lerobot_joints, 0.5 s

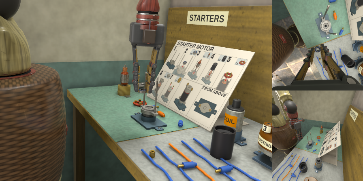R joints 15 9 16 128 0 27 92, 412 -100 160, -1 0 -100, 95 -30 -1, 23. Torso joints 275. Camera 61 -741 347, 44 86 -27, 90 -44 6
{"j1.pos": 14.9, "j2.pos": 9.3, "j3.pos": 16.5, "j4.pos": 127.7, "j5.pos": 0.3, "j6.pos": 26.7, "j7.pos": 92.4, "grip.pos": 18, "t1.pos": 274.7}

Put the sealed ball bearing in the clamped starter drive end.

{"j1.pos": 7.0, "j2.pos": 8.3, "j3.pos": 11.9, "j4.pos": 122.2, "j5.pos": 0.5, "j6.pos": 38.0, "j7.pos": 97.7, "grip.pos": 11, "t1.pos": 274.7}
